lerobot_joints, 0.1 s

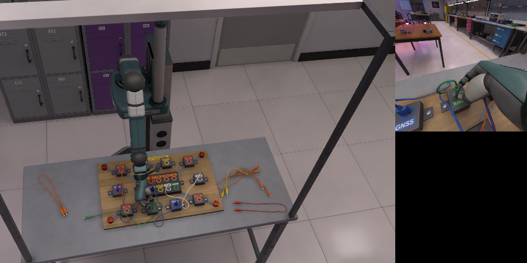R joints -87 54 102 -23 54, 62 644 65, -46 38 -80, 69 72 -6, 0, tips 14 36 124, 17 56 125, 6 45 63. Torso joints 744. Base. Camera 276 1621 1846, -24 -59 -77, -96 25 10
{"j1.pos": -86.6, "j2.pos": 53.9, "j3.pos": 101.7, "j4.pos": -23.2, "j5.pos": 53.9, "grip.pos": 0, "thumb_x.pos": 13.8, "thumb_y.pos": 35.7, "thumb_z.pos": 124.0, "index_x.pos": 17.0, "index_y.pos": 56.2, "index_z.pos": 124.9, "middle_x.pos": 6.4, "middle_y.pos": 44.5, "middle_z.pos": 62.8, "t1.pos": 743.8, "forward.pos": 0.0, "left.pos": 0.0, "turn_left.pos": 0.0}

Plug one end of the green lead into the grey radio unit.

{"j1.pos": -86.6, "j2.pos": 54.7, "j3.pos": 101.4, "j4.pos": -23.4, "j5.pos": 53.8, "grip.pos": 0, "thumb_x.pos": 15.4, "thumb_y.pos": 52.5, "thumb_z.pos": 118.1, "index_x.pos": 19.1, "index_y.pos": 40.7, "index_z.pos": 118.5, "middle_x.pos": 6.4, "middle_y.pos": 44.5, "middle_z.pos": 63.1, "t1.pos": 743.4, "forward.pos": 0.2, "left.pos": 0.0, "turn_left.pos": 0.0}
